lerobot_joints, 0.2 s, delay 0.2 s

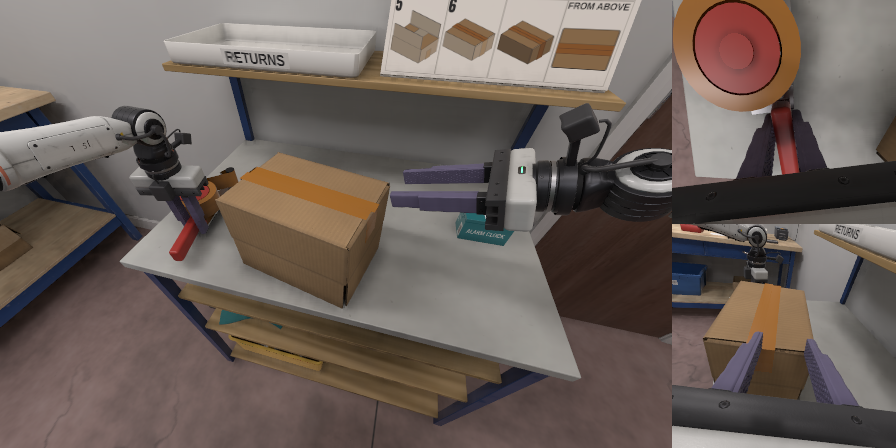R joints 113 67 -121 119 -24 17 -68, 490 -91 1037, 39 85 -34, 91 -42 0, 56. L joints 90 44 -103 62 -84 79 -162, 574 373 830, 0 0 -100, 2 -100 0, 22. Torso joints 324. Base. Head 3 46. Camera 151 4 1294, 70 4 -72, 5 -100 0
{"right_j1.pos": 113.0, "right_j2.pos": 66.7, "right_j3.pos": -121.4, "right_j4.pos": 118.5, "right_j5.pos": -23.6, "right_j6.pos": 17.2, "right_j7.pos": -67.9, "right_grip.pos": 44, "left_j1.pos": 90.1, "left_j2.pos": 43.9, "left_j3.pos": -102.6, "left_j4.pos": 61.9, "left_j5.pos": -83.7, "left_j6.pos": 79.1, "left_j7.pos": -161.6, "left_grip.pos": 17, "t1.pos": 323.9, "forward.pos": 0.0, "left.pos": 0.0, "turn_left.pos": 0.0, "pan.pos": 2.9, "tilt.pos": 45.7}

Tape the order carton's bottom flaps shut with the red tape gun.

{"right_j1.pos": 113.0, "right_j2.pos": 66.8, "right_j3.pos": -121.3, "right_j4.pos": 118.6, "right_j5.pos": -23.6, "right_j6.pos": 17.2, "right_j7.pos": -67.9, "right_grip.pos": 44, "left_j1.pos": 88.9, "left_j2.pos": 44.0, "left_j3.pos": -102.8, "left_j4.pos": 62.2, "left_j5.pos": -84.5, "left_j6.pos": 77.3, "left_j7.pos": -161.2, "left_grip.pos": 0, "t1.pos": 324.1, "forward.pos": 0.0, "left.pos": 0.0, "turn_left.pos": 0.0, "pan.pos": 2.9, "tilt.pos": 45.7}
